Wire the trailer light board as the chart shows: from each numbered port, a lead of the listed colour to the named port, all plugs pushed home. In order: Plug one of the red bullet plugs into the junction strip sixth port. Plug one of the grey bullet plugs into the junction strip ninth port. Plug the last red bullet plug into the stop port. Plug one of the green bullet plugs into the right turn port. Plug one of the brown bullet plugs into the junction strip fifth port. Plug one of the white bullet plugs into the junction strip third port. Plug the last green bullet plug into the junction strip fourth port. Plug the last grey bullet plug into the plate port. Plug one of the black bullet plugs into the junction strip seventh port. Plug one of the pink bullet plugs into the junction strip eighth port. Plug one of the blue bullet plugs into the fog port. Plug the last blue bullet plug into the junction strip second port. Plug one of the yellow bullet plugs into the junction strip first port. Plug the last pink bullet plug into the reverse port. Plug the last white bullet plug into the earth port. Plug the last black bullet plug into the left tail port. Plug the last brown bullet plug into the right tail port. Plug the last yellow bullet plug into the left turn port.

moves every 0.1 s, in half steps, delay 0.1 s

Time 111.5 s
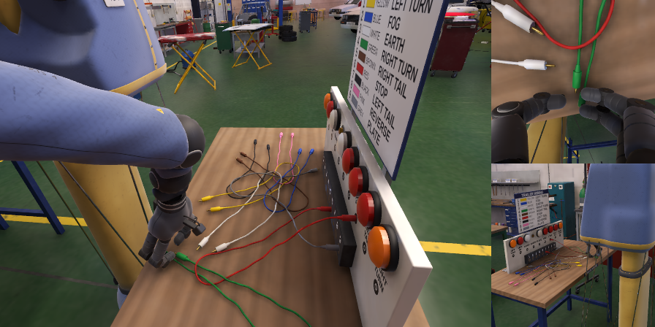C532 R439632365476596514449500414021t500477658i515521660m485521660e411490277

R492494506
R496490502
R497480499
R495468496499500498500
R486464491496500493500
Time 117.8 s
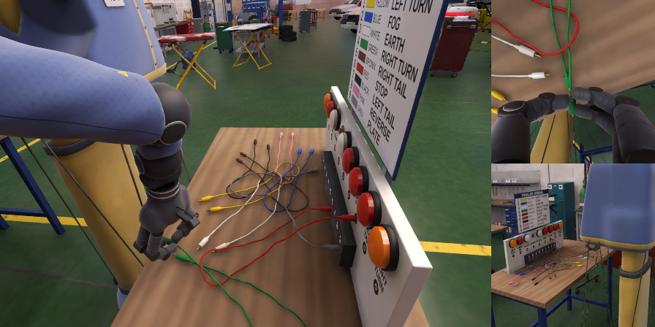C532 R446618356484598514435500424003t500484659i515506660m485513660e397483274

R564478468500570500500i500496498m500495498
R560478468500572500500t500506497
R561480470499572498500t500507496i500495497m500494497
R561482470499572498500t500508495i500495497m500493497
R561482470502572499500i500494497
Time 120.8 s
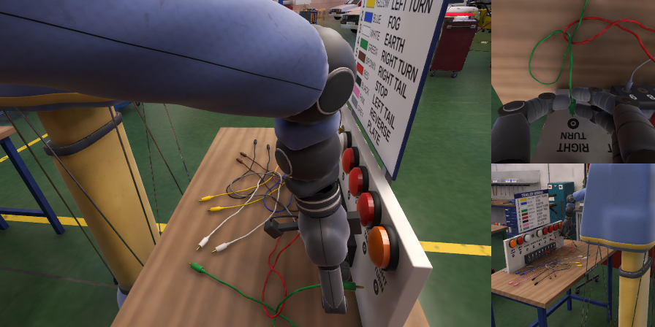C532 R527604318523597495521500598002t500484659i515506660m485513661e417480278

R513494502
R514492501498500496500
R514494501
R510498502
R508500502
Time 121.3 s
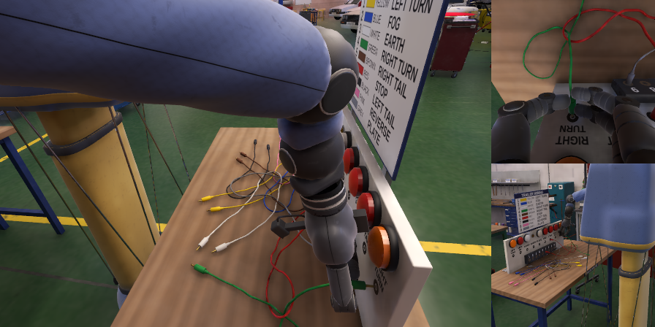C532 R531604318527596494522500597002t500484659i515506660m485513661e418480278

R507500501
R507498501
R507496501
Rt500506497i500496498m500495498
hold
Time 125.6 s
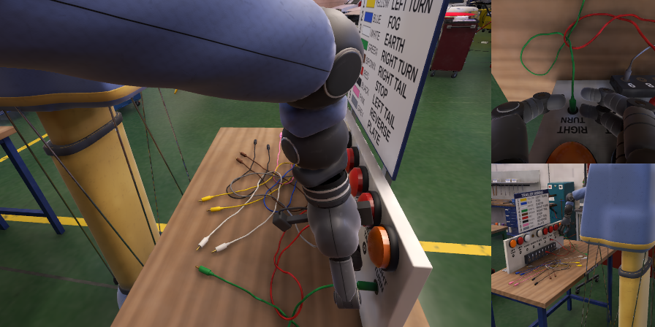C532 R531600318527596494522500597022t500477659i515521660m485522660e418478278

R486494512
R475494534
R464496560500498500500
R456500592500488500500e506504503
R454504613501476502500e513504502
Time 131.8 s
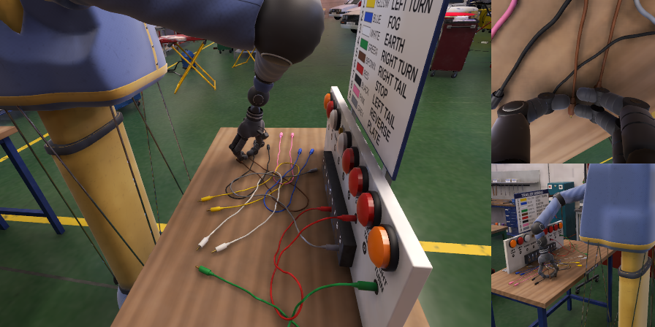C532 R487634480477597509420486442007t500484659i515514659m485512661e511509374

Ri500497501m500500499
Ri500496501
hold
hold
Ri500496501
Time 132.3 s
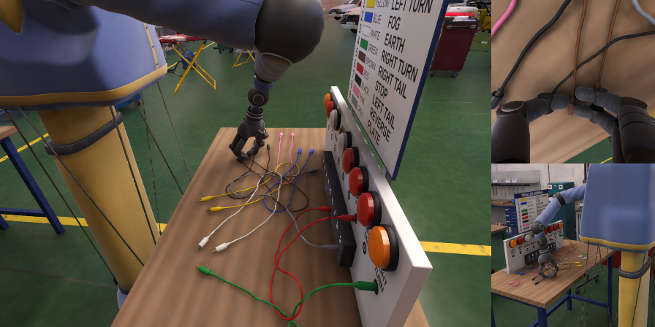C532 R487634480477597509420486442007t500483659i515512660m485512660e511509374

hold
Ri500496500
Rt500502499i500500499m500499499
Rt500505498i500498499m500497499
Rt500507496i500497498m500495497
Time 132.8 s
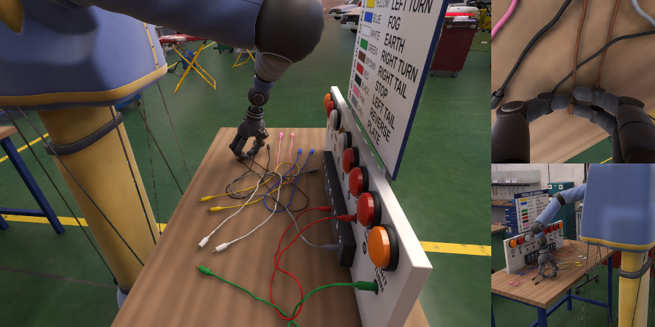C532 R487634480477597508420486442005t500484659i515510658m485512660e511509374

R496506502t500508496i500496499m500494497
R496498502
R496486502
R496476502i500496499m500492496
R496470502t500505497i500498500m500494497
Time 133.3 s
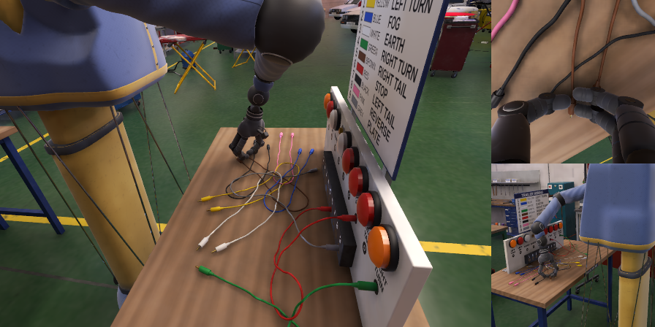C532 R487633480477597509420487441003t500485659i515508658m485513661e511509373

R497468504t500504498i500500501m500495498
R499466503
R499470503i500499500
R498478501
R498488501
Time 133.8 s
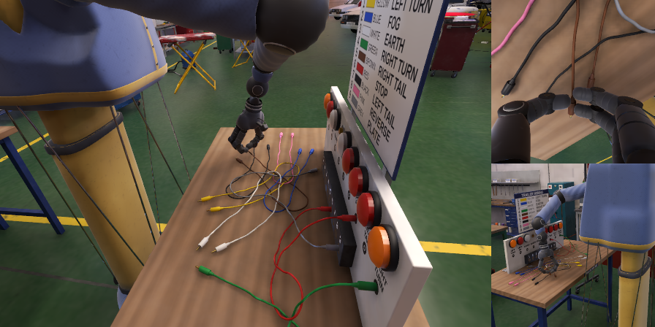C532 R487625480478597510420488441003t500485659i515509659m485513661e512504371

R499494503
hold
hold
R500484496
R503468480500504500500e496472471
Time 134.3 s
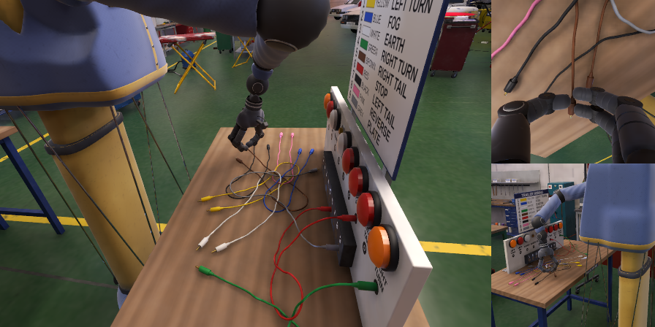C532 R487623480478597510420488441003t500485659i515508659m485513661e512503371

R515460447502520499500
R524464417501538497500
R526474404503556496500m500495498
R526486409502568495500
R526494418502574495500t500505497i500498499m500494497e426506383
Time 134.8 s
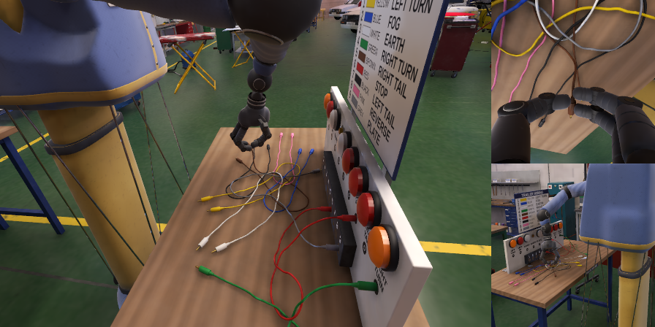C532 R493616462485597518405490470003t500485659i515509659m485512661e503498349

R528496421499576494500t500506497i500497499e428502395
R527500422499576494500t500507496i500497498m500493497e430500406
R528502421499574494500t500508496i500496498m500492496e431502417
R528502421497574495500t500509495
R531504422497574495500i500496498
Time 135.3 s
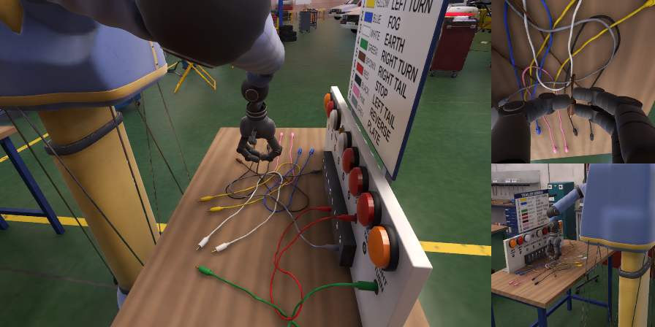C532 R501615441504598521407496537003t500485659i515508659m485513661e485498323

R532506424495574496500m500491496
R536506427494574494500
R538506430493574495500e480496479
R538510430494574497500e488496490
R543512432494576497500e496500497
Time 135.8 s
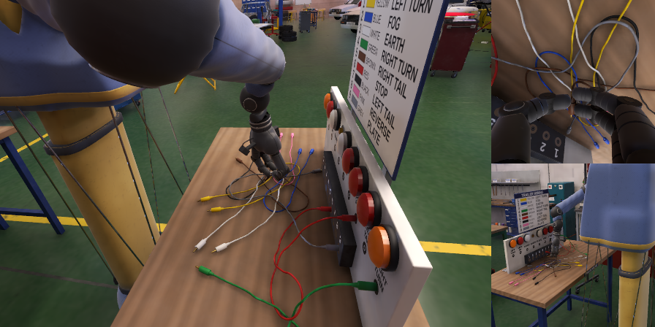C532 R511618420519598509452501588002t500485659i515508659m485513661e475499312

R546514433493574499500e506502506
R556516436493568499500e512500510
R563518439493556499500
R558516456496534500500
R547512473497514499500
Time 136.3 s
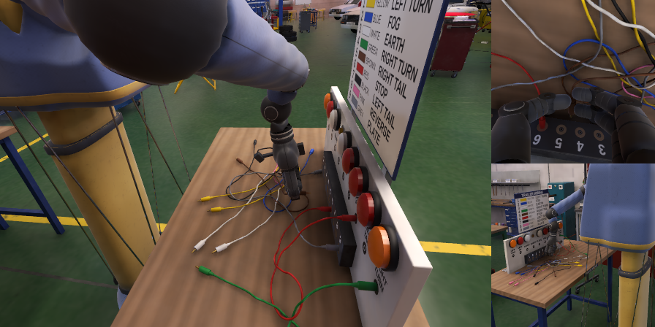C532 R526623402520598492510506599002t500485660i515507659m485512661e476499313

R527508488
R513504495t500507496i500498499m500493497
Rt500505497i500499499m500494497
hold
Ri500499500
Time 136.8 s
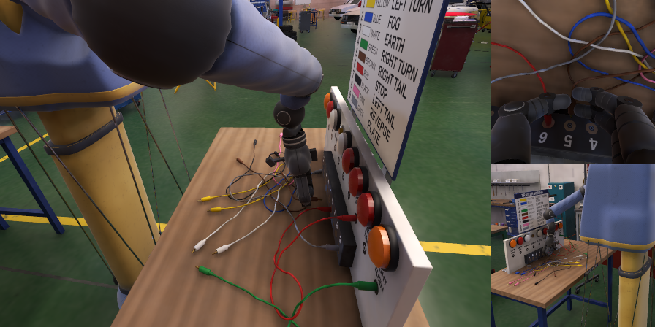C532 R531625399520598491513507599003t500485660i515508659m485512661e477500314

hold
hold
R505496502499500498500
R512494501498500496500
R513492500
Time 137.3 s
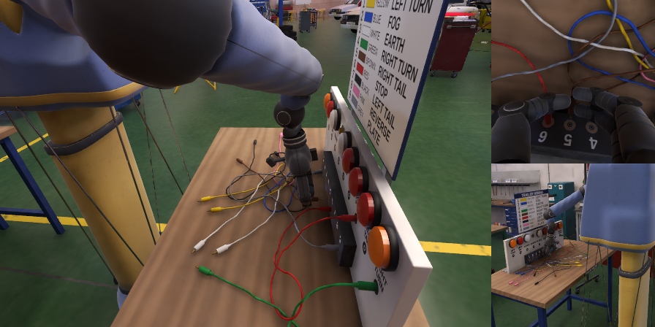C532 R532625399521597491513507599003t500485660i515508660m485512661e477500314

R513494500
R513496500
R512498501
R510498502
R507500501
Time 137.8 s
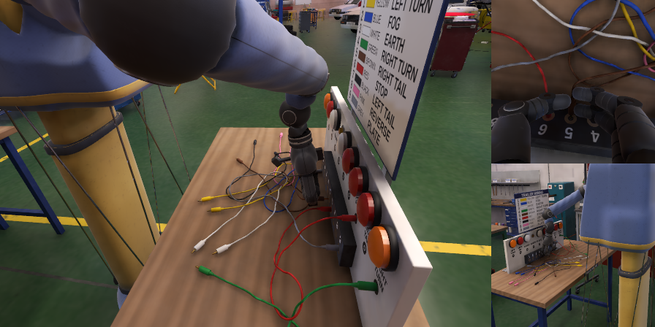C532 R536624398521597490513507599003t500485660i515508660m485512661e478500315

R505498502
R507498501
Ri500498498
Rt500507496i500497498m500493497
hold
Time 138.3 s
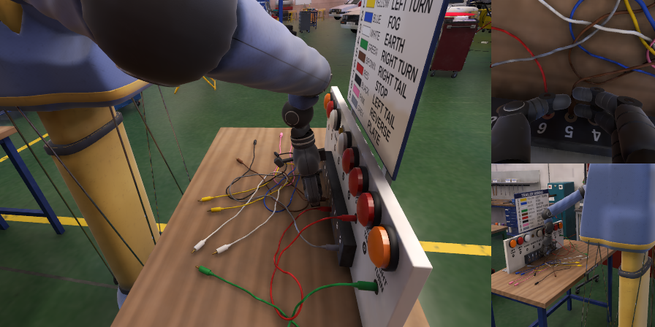C532 R538625398521597490513507599003t500485660i515508659m485512661e478500315

Rt500508495i500496498m500492496
Rt500509495m500491496
R502496504t500512492i500493496m500488494
R504496503t500518488i500488493m500483491
R507496501t500521485i500486491m500481488e501492497
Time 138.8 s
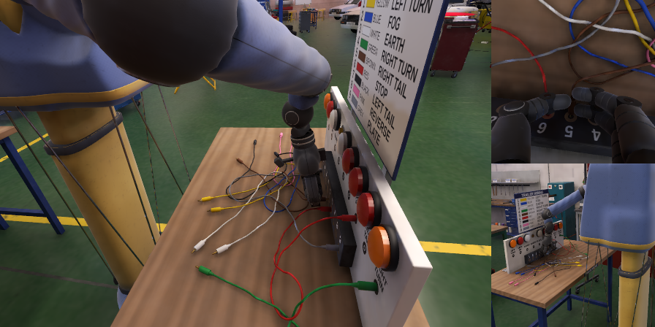C532 R538625398521597490513507599002t500485660i515507659m485512661e478500315

Re499496498
R508496502m500480488
Rt500522484i500488492
R506498503
R510498502
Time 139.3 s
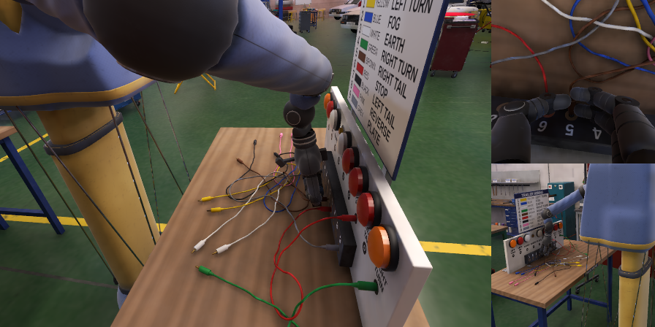C532 R538624397521597490513507599001t500485660i515505658m485512661e478499316

R514496501
R519496501
R521498500
R521498500
R522498499
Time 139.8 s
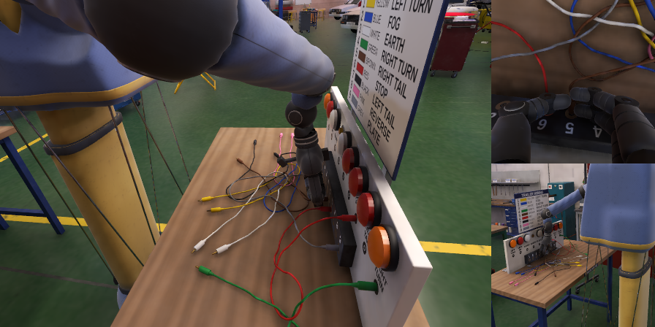C532 R540624397521597490513507599001t500485660i515504658m485512661e479499316

hold
Rt500521486i500490494m500481490
R513500500t500512492i500499498m500490494
R512500501t500499498i500511501m500502498
R510500502t500492500i500516502m500508499
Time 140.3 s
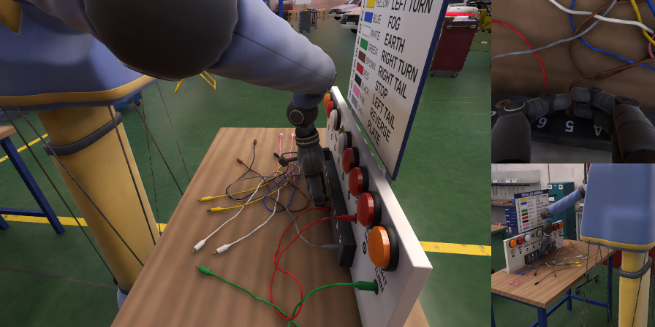C532 R540624397521597490513507599001t500485660i515506658m485513661e479499316

R507498501t500491501i500516503m500509500
R503498501t500491501i500514504
R492496502t500493500i500505501m500503500
R483492502i500500501
R479486502i500498500
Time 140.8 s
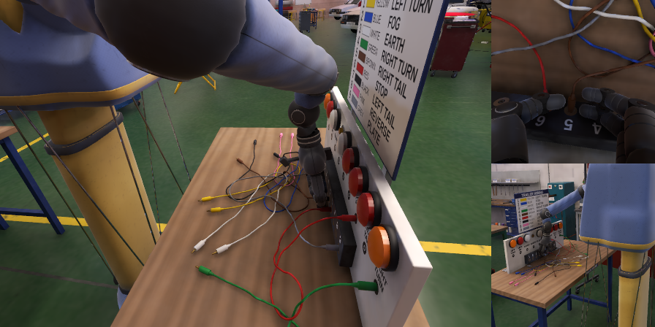C532 R541624398521597490513508599024t500475659i515523660m485521660e479499317

R478482505t500501500
R481480508t500503500
R489486506
R493490504t500502500e497494495
Re498496496
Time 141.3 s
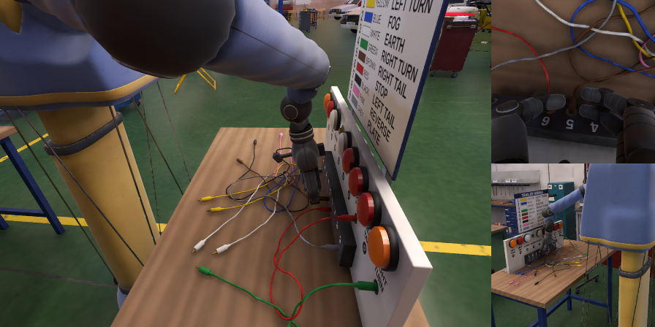C532 R537621398521597490513507599022t500477659i515521660m485521660e478498315

hold
hold
R492496502
R485494501500498500500
R466490496500490500500
R449488489500478500500
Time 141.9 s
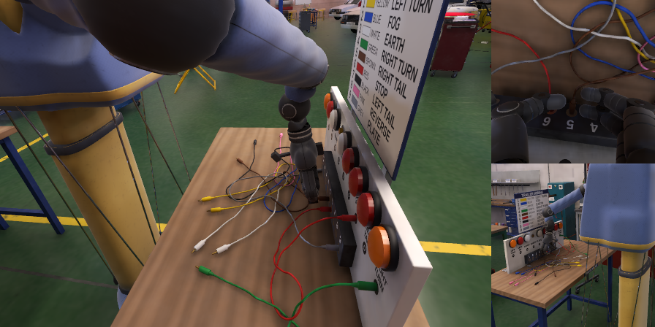C532 R534620398522597491511507599022t500477659i515521660m485521660e476497312

R443488483502458499500e437490445
R447492481502436499500e422486435
R454494482500426500500e419488434
R461494482501424502500e425488445
R466494482501424502500e427486448
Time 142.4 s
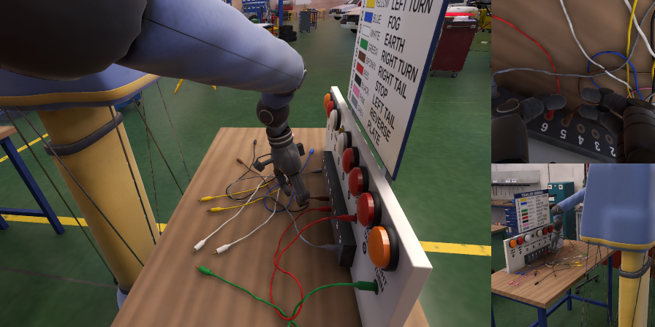C532 R522618394524597501469507595022t500477659i515521660m485521660e462494301

R466496482503424501500e432486457
R466496482503424501500e440486464
R466496482501424502500e453484471
R466496482501424502500e460486476
R466496482501426502500e471486484
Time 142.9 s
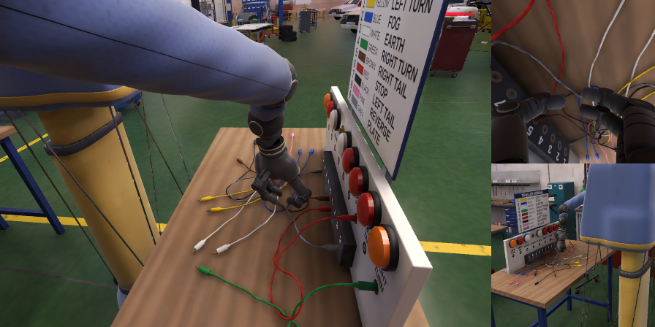C532 R513618389516597516415505553022t500477659i515521660m485521660e447490291

R466496482501426502500e480484488
R466496482500424500500e490482494
R466498482498424501500
R468498483498424501500
R468498483499424503500
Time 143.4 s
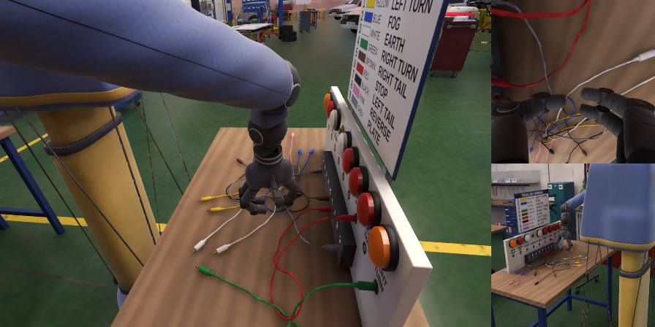C532 R504618384501597523401504486022t500477659i515521660m485521660e443485288

R466498484499424503500
R466498484498426501500e524482512
R466498484496426502500
R466498484496424502500
R465500485498424501500
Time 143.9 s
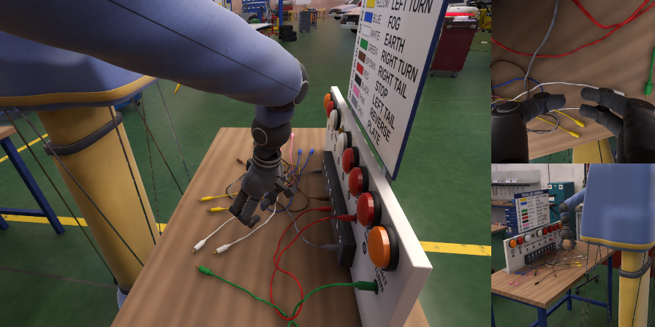C532 R495618378486597517433503426022t500477659i515521660m485521660e448481290

R466500484498424501500e525486514
R464502483496424500500e529486516
R466500484496424500500e530486518
R466502482497426499500e520486512
R464504483498426501500e516490509
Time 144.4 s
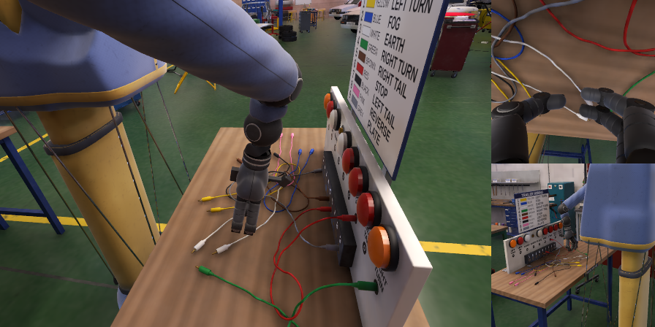C532 R486618373478598502497501400022t500477659i515521660m485521660e455478294

R458506481498428501500
R454508477497438499500
R449516473497452499500
R462516480498472501500
R481512490
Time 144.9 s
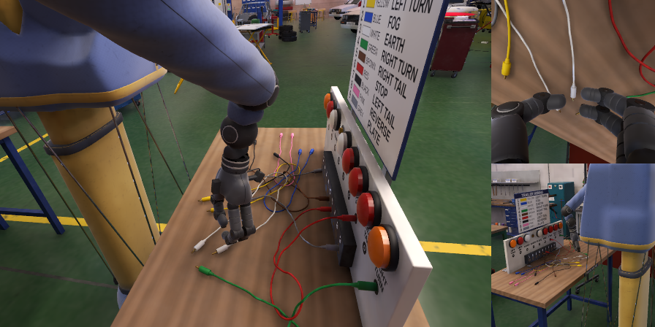C532 R475621366482598489553500416022t500477659i515521660m485521660e455477294

R495506498
hold
hold
hold
R500504504
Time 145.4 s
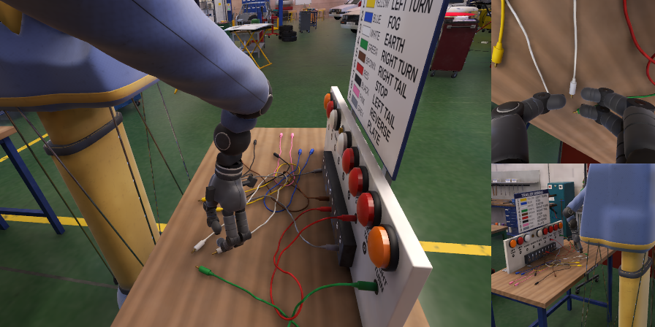C532 R473623364482598488557500418022t500477659i515521660m485521660e454478294

R506512506499502498500
R511526508499506498500
R512536510500508500500
R509538509500506500500
R505532504e496532500
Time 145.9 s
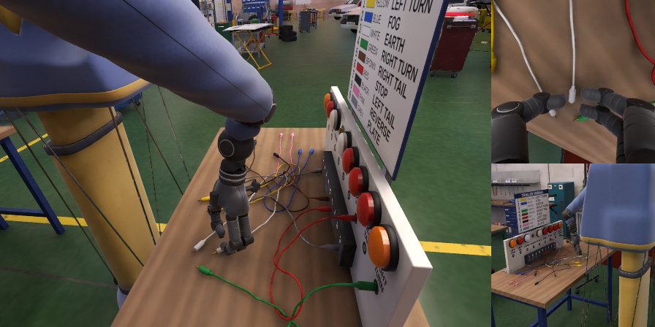C532 R475630366481597488554500416022t500477659i515521660m485521660e458483296

R502520504501502497500e483532493
R496510502e479526491
R496502502
R496502502
hold
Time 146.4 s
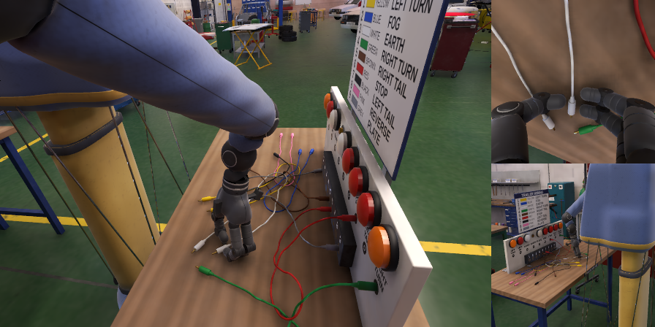C532 R475634366482598489553500415021t500477659i515520659m485521660e456488295

Ri500501502
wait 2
Rt500505500i500497502m500495500
hold
Rt500505500i500497501m500495500
Rt500504500i500496501m500495500
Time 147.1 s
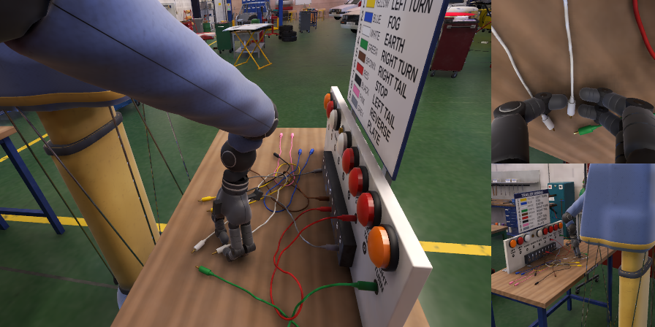C532 R476634366482598489553500415014t500481659i515518659m485517660e455488295

Rt500503500m500495500
Rt500503500i500497502m500495500
Rt500504500i500497502m500495500
Rt500499500i500497502m500501500
Ri500496501
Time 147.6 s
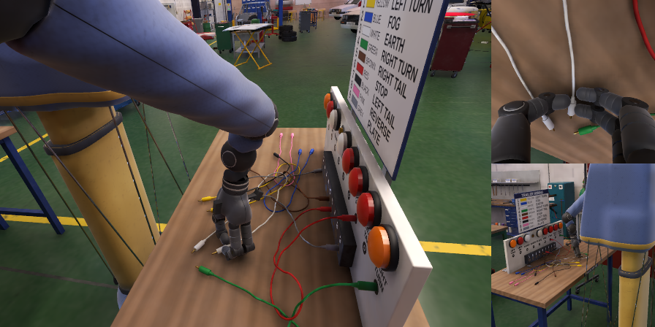C532 R476634366482598489553500415006t500485659i515513659m485513661e455488295

Ri500496501
Ri500496501
hold
Ri500497502
Ri500497502
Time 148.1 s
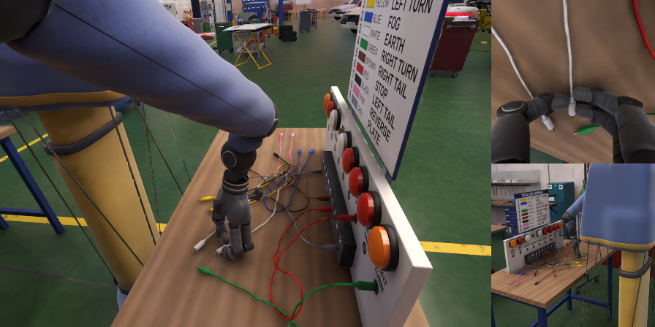C532 R476635366482598489553500415005t500483659i515508659m485514660e455488295

Ri500496501
Rt500501500i500499501
Rt500504498i500499500m500497499
Rt500505498
R497496504t500505497i500499499m500496498
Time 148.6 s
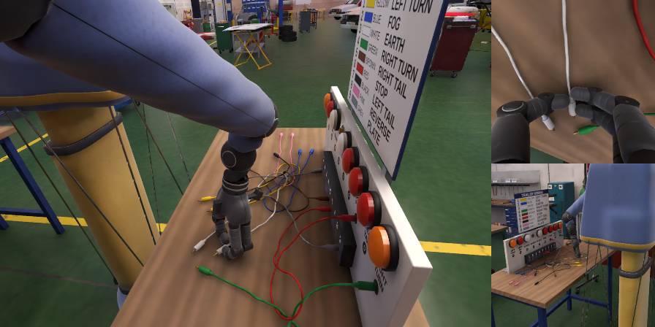C532 R476634366482598489552500415003t500484659i515505659m485514660e455488295

R497490504t500505497m500496498
R498482501t500506497i500497499m500495498
R498476501t500505497i500498499m500496498
R499470503t500504498m500496499
R497466504
